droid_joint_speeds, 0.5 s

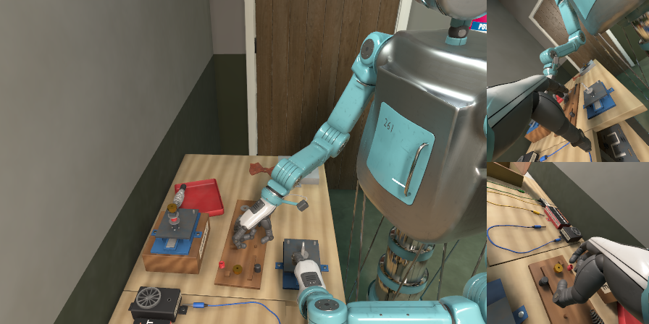R joints 18 13 -40 96 1 -62 39, 469 -57 89, 7 13 -99, 99 13 8, 26, tips 17 18 107, 17 75 108, 7 43 74. L joints 29 32 -34 76 104 -77 -89, 403 138 131, -6 -44 -90, 11 89 -44, 96, tips 15 12 123, 24 -105 124, 6 -106 125. Torso joints 430. Base. Camera 657 649 825, -20 -82 -53, -97 25 -3

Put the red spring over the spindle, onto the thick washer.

[0.46, -0.19, 0.06, -0.99, 0.28, 0.34, -0.10, 0.72, 0.000, 0.000, 0.000, 0.000, 0.000, 0.000, 0.000, 0.000, 0.000, 0.00, 0.00, 0.00, 0.01, 0.00, 0.00, 0.00, 0.00, 0.000, 0.000, 0.000, 0.000, 0.000, 0.000, 0.000, 0.000, 0.000, 0.000, 0.000, 0.000, 0.000]
